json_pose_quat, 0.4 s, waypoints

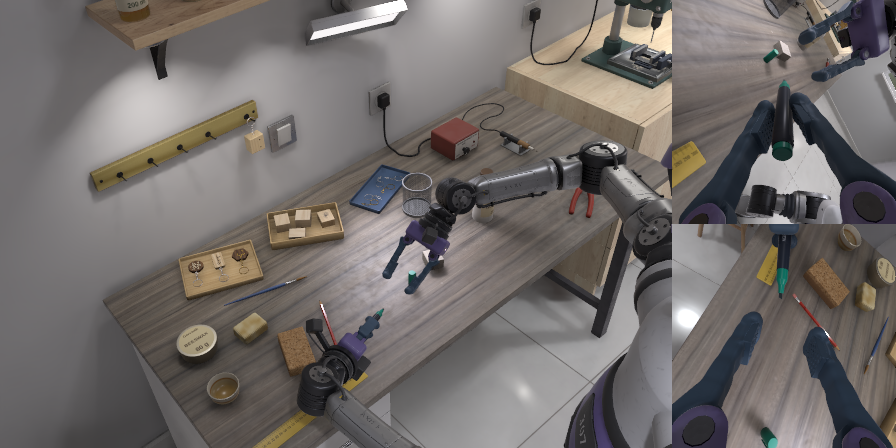R 520 -311 150, 45 61 -65, 88 -43 21, 42. L 563 -182 135, -22 -93 -29, -46 -17 87, 13. Camera 355 641 1162, 22 -72 -66, -97 -23 -7
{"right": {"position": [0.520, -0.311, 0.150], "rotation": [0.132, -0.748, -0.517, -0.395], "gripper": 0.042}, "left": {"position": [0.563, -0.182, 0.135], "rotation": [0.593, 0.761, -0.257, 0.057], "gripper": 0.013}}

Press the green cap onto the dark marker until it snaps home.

{"right": {"position": [0.504, -0.395, 0.121], "rotation": [0.122, -0.831, -0.408, -0.358], "gripper": 0.047}, "left": {"gripper": 0.000}}
